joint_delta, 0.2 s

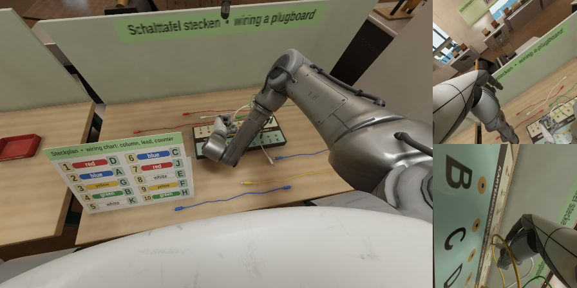R joints 76 23 -132 105 20 -107 88, 584 -182 871, 34 -85 -41, 93 36 3, 0, tips 18 40 122, 19 62 123, 7 48 68, -11 47 60. L joints 117 32 -69 84 -98 94 -103, 553 -105 1360, 0 0 -100, -100 0 0, 73, tips 9 10 133, 16 -112 134, 6 -47 80, -11 -44 71. Torso joints 814. Base. Head -10 59. Camera 122 -12 1497, 50 -9 -86, -18 -98 0

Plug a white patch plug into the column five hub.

R500506502505494502506500t502522490i504480488m500499501r500499500 L500500500500500500500501t500500500i500500501m500499500r500500500 B500500500
